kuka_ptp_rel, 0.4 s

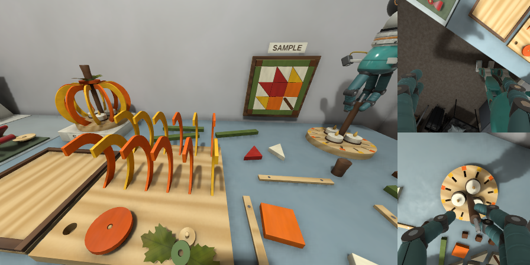R joints 17 109 -29 87 111 -70 92, 338 -615 117, -1 0 -100, -17 -99 0, 26, tips 0 -22 146, 12 25 147, -12 18 146. L joints 107 110 -70 124 -61 101 -49, 299 371 316, 0 0 -100, 0 -100 0, 126, tips 0 75 145, 12 -74 147, -12 -74 147. Torso joints 475. Base. Head -25 29. Camera 190 -39 234, 79 -37 -48, -43 -90 0

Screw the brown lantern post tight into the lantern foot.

R: PTP_REL {A1 2.19, A2 4.30, A3 2.29, A4 1.33, A5 3.27, A6 -4.85, A7 -12.35}
R: GRIP(29.8)
R: SET_index({index_x 0.0, index_y -2.8, index_z -0.1})
R: SET_middle({middle_x 0.0, middle_y 2.3, middle_z 0.4})
L: PTP_REL {A1 -0.08, A2 0.01, A3 -0.08, A4 -0.06, A5 -0.06, A6 -0.06, A7 -0.12}
